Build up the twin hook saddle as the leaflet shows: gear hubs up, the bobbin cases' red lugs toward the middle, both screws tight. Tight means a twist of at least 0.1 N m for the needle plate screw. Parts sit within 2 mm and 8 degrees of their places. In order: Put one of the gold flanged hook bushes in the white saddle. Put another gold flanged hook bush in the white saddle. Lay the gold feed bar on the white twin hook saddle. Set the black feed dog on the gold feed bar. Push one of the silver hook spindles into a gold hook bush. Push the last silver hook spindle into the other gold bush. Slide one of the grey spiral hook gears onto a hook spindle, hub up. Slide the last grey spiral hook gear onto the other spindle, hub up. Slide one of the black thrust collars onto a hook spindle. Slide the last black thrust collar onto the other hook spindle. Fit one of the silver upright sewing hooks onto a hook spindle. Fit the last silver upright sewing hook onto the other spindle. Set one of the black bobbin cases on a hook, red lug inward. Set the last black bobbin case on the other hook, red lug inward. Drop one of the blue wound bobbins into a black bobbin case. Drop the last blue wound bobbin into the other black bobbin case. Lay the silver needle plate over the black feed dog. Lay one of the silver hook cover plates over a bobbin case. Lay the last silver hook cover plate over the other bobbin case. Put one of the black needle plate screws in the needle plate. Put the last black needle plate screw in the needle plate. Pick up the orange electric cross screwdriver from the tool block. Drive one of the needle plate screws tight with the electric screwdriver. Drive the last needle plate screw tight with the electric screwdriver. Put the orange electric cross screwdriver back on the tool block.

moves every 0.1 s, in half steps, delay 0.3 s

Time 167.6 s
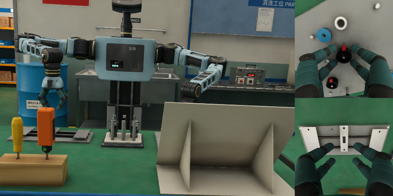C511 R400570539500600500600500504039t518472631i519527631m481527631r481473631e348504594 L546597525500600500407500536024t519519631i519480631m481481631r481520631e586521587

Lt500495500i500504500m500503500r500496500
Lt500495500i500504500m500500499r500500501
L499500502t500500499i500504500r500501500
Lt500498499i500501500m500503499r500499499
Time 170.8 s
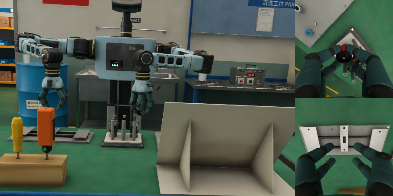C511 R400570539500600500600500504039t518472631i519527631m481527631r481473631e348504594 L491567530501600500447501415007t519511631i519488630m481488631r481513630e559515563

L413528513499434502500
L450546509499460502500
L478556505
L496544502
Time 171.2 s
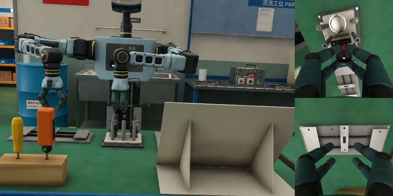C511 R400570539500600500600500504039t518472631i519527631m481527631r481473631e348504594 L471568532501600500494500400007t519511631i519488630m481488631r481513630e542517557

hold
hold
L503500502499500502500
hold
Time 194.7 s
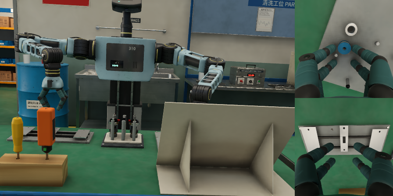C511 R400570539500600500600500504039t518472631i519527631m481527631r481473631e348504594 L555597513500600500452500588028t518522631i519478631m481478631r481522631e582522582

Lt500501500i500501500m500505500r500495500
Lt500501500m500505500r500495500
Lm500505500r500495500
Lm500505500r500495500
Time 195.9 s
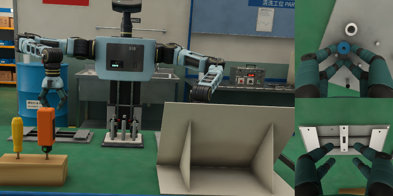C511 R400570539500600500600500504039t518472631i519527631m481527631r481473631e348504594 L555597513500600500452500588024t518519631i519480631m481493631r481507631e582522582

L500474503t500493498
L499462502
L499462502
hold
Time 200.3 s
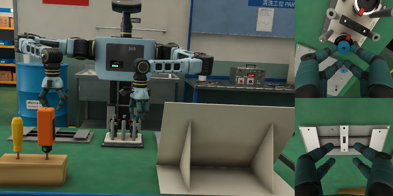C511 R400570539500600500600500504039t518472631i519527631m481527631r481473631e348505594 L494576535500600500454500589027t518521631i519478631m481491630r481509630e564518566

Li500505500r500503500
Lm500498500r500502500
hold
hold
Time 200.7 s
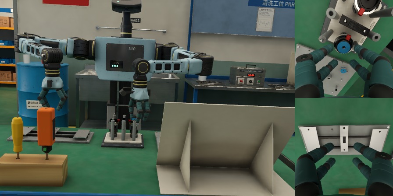C511 R400570539500600500600500504039t518472631i519527631m481527631r481473631e348505594 L494576535500600500454500589039t518527631i519471631m481478631r481522631e564518566

L500476503t500502500i500498500m500498500r500502500
L503456505500496500500r500502500
L525450517500474500500m500498500r500502500
L546462532500450500500
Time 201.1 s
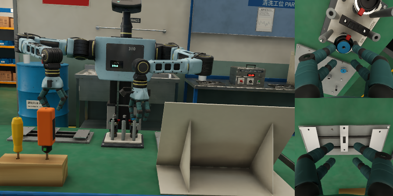C511 R400570539500600500600500504039t518472631i519527631m481527631r481473631e348505594 L494576535500600500454500589031t518524631i519476631m481477631r481523631e564518566

L568488546500426500500
L578516554500414500500
L584548558500406500500
L584574558502404501500
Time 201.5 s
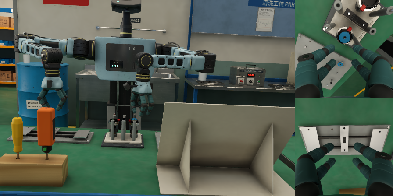C511 R400570539500600500600500504039t518472631i519527631m481527631r481473631e348505594 L498569538500600500440500580035t518526631i519474631m481475631r481525631e568515567

L584586558503406500500
L579586555503412500500
L567574548501426498500
L551558538500442500500
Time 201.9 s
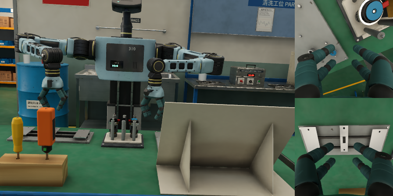C511 R400570539500600500600500504039t518472631i519527631m481527631r481473631e348505594 L511577547499600499408500539036t518526631i519474631m481475631r481525631e580517578

L531536525500464500500
hold
hold
hold
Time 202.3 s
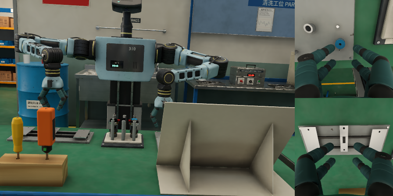C511 R400570539500600500600500504039t518472631i519527631m481527631r481473631e348505594 L522589554499600500400499498036t518526631i519474631m481475631r481525631e588521590

L502500501
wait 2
L502516501
L502532501498498499500
L502540501e493506492
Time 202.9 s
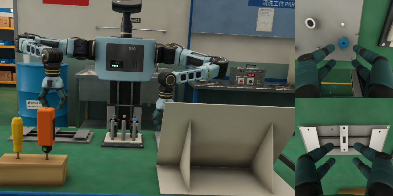C511 R400570539500600500600500504039t518472631i519527631m481527631r481473631e348505594 L523590555499600500400499494036t518526631i519474631m481475631r481525631e589521592

L500536503e493506492
L500522503500500500500
hold
hold
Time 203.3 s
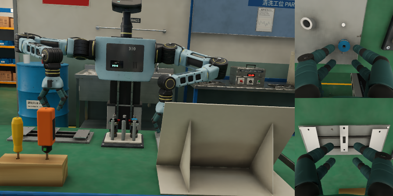C511 R400570539500600500600500504039t518472631i519527631m481527631r481473631e348505594 L523595555500600500400500493036t518526631i519474631m481475631r481525631e588523592

hold
Lt500495500i500506500m500505500r500495500
hold
Lm500505500r500495500
Lt500495500i500506500m500505500r500495500
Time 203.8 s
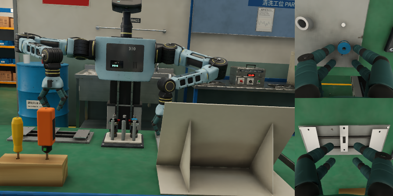C511 R400570539500600500600500504039t518472631i519527631m481527631r481473631e348504594 L523597555500600500400500493034t518525631i519475631m481475631r481525631e588523591

Lt500495500i500506500m500505500r500495500
Lt500498500i500503500m500505500r500495500
Lt500501500i500500499m500505500r500495500
Lm500505500r500495500
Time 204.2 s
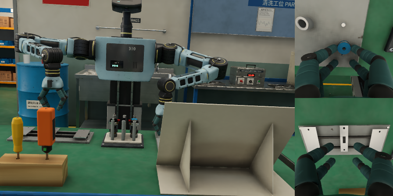C511 R400570539500600500600500504039t518472631i519527631m481527631r481473631e348504594 L523597555500600500400500493023t518520631i519481632m481482631r481519631e588523591

Lm500505500r500495500
Lm500505500r500495500
Lm500505500r500495500
Lm500505500r500495500
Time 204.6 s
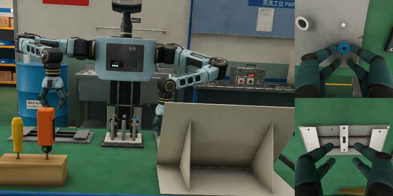C511 R400570539500600500600500504039t518472631i519527631m481527631r481473631e348504594 L523597555500600500400500493025t518521631i519480631m481486631r481514631e588523591

Lm500505500r500495500
Lt500499500m500501500r500499500
Lt500495499i500506499m500504498r500495498
Lt500492497i500510497m500509495r500491495
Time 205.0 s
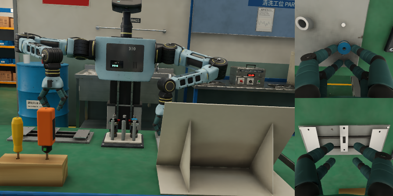C511 R400570539500600500600500504039t518472631i519527631m481527631r481473631e348504594 L523597555500600500400500493025t518521631i519480631m481493631r481507631e588523591

L502498501t500493498i500510497
L502492501t500493498i500511497r500491496
L502482501
L500468503
L499460502
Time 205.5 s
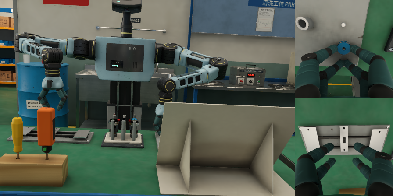C511 R400570539500600500600500504039t518472631i519527631m481527631r481473631e348504594 L523597555500600500400500493021t518518631i519481631m481494630r481506630e588523591

L499468502
hold
L500492503
hold
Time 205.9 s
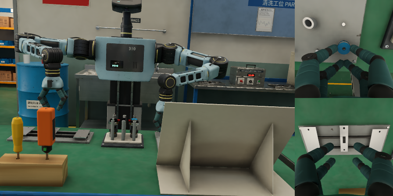C511 R400570539500600500600500504039t518472631i519527631m481527631r481473631e348504594 L523592555500600500400500493021t518519631i519481631m481494630r481506630e589521592

hold
hold
L487484497500494500500
L472466491500484500500
L448440482500472500500
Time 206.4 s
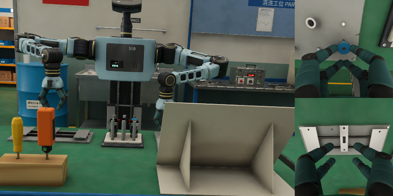C511 R400570539500600500600500504039t518472631i519527631m481527631r481473631e348504594 L523591555500600500400500493021t518519631i519481631m481494630r481506630e589521592

L430420475500464500500
L415404472500456500500
L404400470500450500500
L389420466500440500500
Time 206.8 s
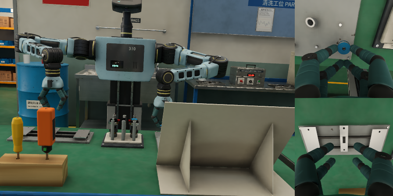C511 R400570539500600500600500504039t518472631i519527631m481527631r481473631e348504594 L520586554500600500401500486021t518519631i519481631m481494630r481506630e587520588

L376444461500434500500
L365470455500430500500
L361484454499426502500
L359492455499426502500
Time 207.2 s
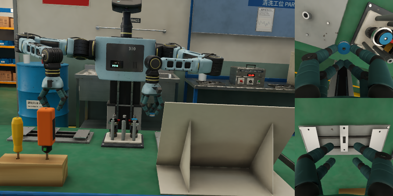C511 R400570539500600500600500504039t518472631i519527631m481527631r481473631e348504594 L505571548500600500409500459021t518518631i519481631m481494630r481506630e576518575

L364496456497428500500
L382504463497436500500
L405514468496448502500
L441530481498466503500
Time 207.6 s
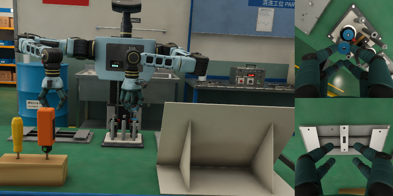C511 R400570539500600500600500504039t518472631i519527631m481527631r481473631e348504594 L482567540501600501433501426021t518518631i519481631m481494630r481506630e555518561

L472542491
L492536497
hold
hold
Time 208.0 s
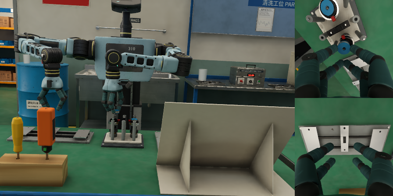C511 R400570539500600500600500504039t518472631i519527631m481527631r481473631e348504594 L464569535501600501459501409021t518518631i519481631m481494630r481506630e537519557

hold
hold
hold
hold
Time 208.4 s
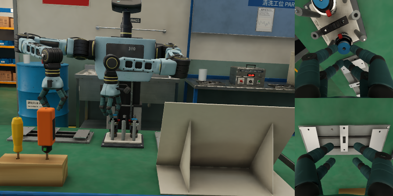C511 R400570539500600500600500504039t518472631i519527631m481527631r481473631e348504594 L463573534500600501461501408021t518518631i519481631m481494630r481506630e536521557

hold
L505500504
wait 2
Lt500495499i500512496
hold
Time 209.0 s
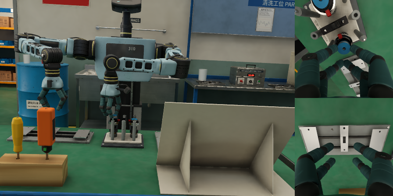C511 R400570539500600500600500504039t518472631i519527631m481527631r481473631e348504594 L463573534500600500461500408021t518518631i519481631m481494630r481506630e536521557

hold
L502500501
L499504502
L499508502
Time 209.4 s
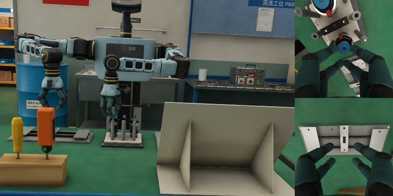C511 R400570539500600500600500504039t518472631i519527631m481527631r481473631e348504594 L464573534500600500461500408021t518519631i519482631m481494630r481506630e537521557

L500510503
L502510501
L503508502
L503508502
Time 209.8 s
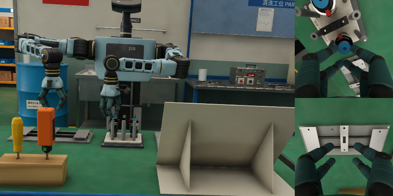C511 R400570539500600500600500504039t518472631i519527631m481527631r481473631e348504594 L463574534500600500461500408021t518519631i519482631m481494630r481506630e536521557

hold
hold
Lt500495498i500507497m500506497r500494497
Lt500498499i500502499m500502499r500498499
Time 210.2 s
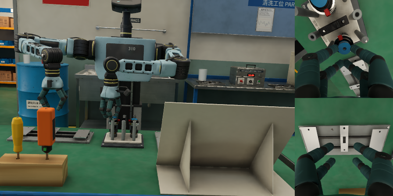C511 R400570539500600500600500504039t518472631i519527631m481527631r481473631e348504594 L463576534500600500461500408021t518520631i519483631m481494630r481506630e536522557

L502500501t500501500i500499500m500499500r500501500
Lt500503500i500497500m500497500r500503500
Lt500505500i500495500m500495500r500505500
Lt500508500i500491500m500485500r500515500
Lt500505500
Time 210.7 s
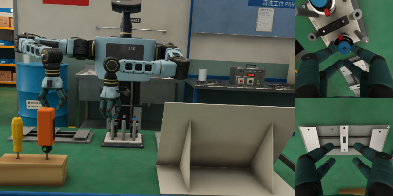C511 R400570539500600500600500504039t518472631i519527631m481527631r481473631e348504594 L463576534500600500461500408023t518521631i519481631m481493630r481507631e536522557

Lt500499500i500497501m500489501r500512501
Li500502500r500506500
hold
Lm500498500
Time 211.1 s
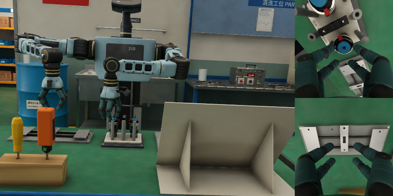C511 R400570539500600500600500504039t518472631i519527631m481527631r481473631e348504594 L463576534500600500461500408038t518527631i519474631m481481631r481519631e536522557

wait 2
L503478502t500495500i500510500m500505500r500495500
L512456501
L544450499t500495500i500504500
L582458496t500495500i500504500m500505500r500495500
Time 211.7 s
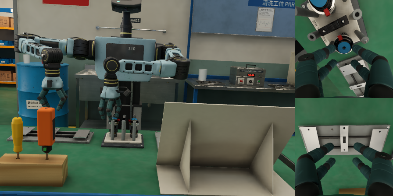C511 R400570539500600500600500504039t518472631i519527631m481527631r481473631e348504594 L463576534500600500461500408032t518524631i519476631m481476631r481523631e536522557

L619474495t500495500m500505500r500496500
L643486493500498500500t500497499i500506499m500505499r500495499
L656496493t500498500i500501500m500502500r500498500
L659500493t500497499i500504499m500505499r500496499
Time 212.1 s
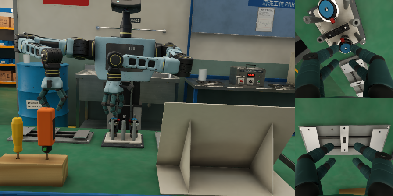C511 R400570539500600500600500504039t518472631i519527631m481527631r481473631e348504594 L471569533500600500461500408017t518517631i519484631m481482631r481517631e546519558

L659500493t500500501i500499500m500500501r500500501e613490566
L659502493m500499500e607486574
L660504494i500498501
L660504494501498498500m500499500
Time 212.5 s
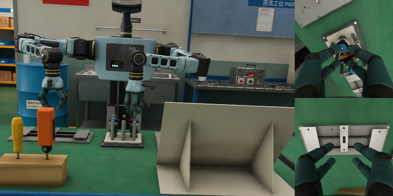C511 R400570539500600500600500504039t518472631i519527631m481527631r481473631e348504594 L496568532499600499462499407010t518514631i519487630m481487631r481514630e567518567

L660504494
R500502503 L659504493
R500520503 L659506493
R502544501 L659504493
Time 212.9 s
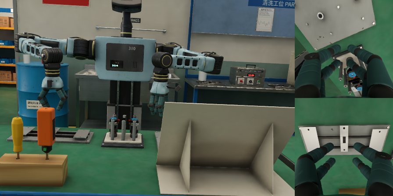C511 R400570539500600500600500504039t518472631i519527631m481527631r481473631e348504594 L518568531499600500462499407013t518515632i519486631m481485631r481515631e579516578

R502574501 L651504492500498497500
R502592501 L642504495
R500592503 L616504495
R500576503 L589502497
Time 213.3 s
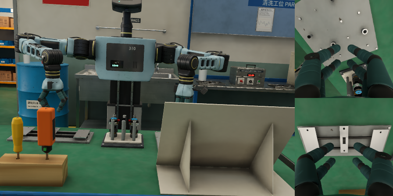C511 R401574539500600500600500504039t518472631i519527631m481527631r481473631e348505593 L548569529499600500463500407013t518515632i519485631m481485631r481515631e591514594

R499548502 L554500499
hold
R499506502
hold
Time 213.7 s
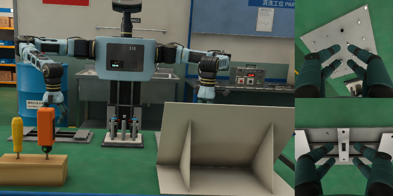C511 R401587539500600501600500504039t518472631i519527631m481527631r481473631e349508591 L565570528499600500464500407013t518515632i519485631m481485631r481515631e593514599

hold
hold
hold
L499498502
L496498502
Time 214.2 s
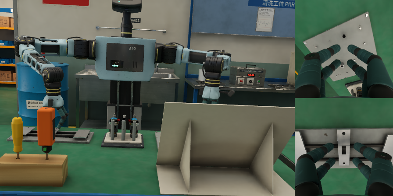C511 R401590539500600500600500504039t518472631i519527631m481527631r481473631e349509590 L568570528500600500464500407013t518515632i519485631m481485631r481515631e594514600

hold
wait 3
R499516502
R499532502
R499540502500498500500
